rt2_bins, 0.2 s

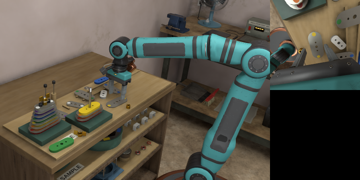R 478 159 64, 0 1 -100, 100 3 0, 61. Camera -362 1136 772, 53 -71 -47, -76 -64 10

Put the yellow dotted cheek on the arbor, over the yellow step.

0 129 113 123 128 127 127 113
